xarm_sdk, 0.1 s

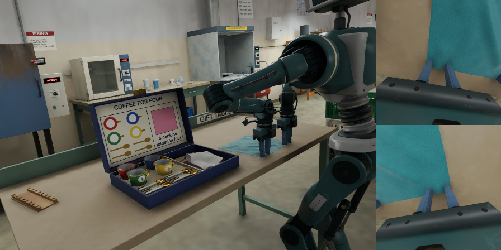R 258 -31 13, 1 0 -100, 0 -100 0, 31. L 258 159 13, 0 0 -100, 0 -100 0, 31. Base. Camera -374 1139 449, 73 -64 -24, -67 -73 -10
right.set_servo_cartesian([257.9, -30.8, 13.4, -179.9, -0.9, -0.2])
right.set_gripper_position(239)
left.set_servo_cartesian([257.7, 158.9, 13.3, -180.0, -0.2, 0.0])
left.set_gripper_position(242)
base.move(0.0, 0.0, 0.0)

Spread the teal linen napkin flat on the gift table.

right.set_servo_cartesian([258.6, -33.9, 12.4, -179.9, -0.7, -0.2])
left.set_servo_cartesian([257.2, 163.0, 11.3, -179.8, -0.1, 0.0])
base.move(-0.2, 0.1, 0.0)
